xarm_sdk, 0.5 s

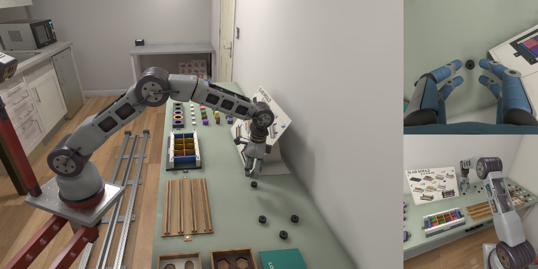R 583 -641 74, 0 1 -100, 100 -3 0, 31, tips 18 -23 146, 18 23 147, -18 24 146, -18 -24 146. Base. Camera -228 -739 708, 80 32 -50, 36 -93 -1
arm.set_servo_cartesian([583.3, -641.3, 74.3, -179.8, -0.8, 88.3])
arm.set_gripper_position(206)
arm.move_thumb(18.3, -23.3, 146.2)
arm.move_index(18.4, 23.3, 146.5)
arm.move_middle(-18.4, 23.5, 146.4)
arm.move_ring(-18.4, -23.6, 146.1)
base.move(0.0, 0.0, 0.0)

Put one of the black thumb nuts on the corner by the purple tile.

arm.set_servo_cartesian([578.1, -664.9, 49.6, -179.8, -0.1, 86.3])
arm.set_gripper_position(207)
arm.move_thumb(18.2, -23.2, 146.0)
arm.move_index(18.4, 23.4, 146.4)
arm.move_middle(-18.4, 23.1, 146.3)
arm.move_ring(-18.4, -23.7, 146.0)
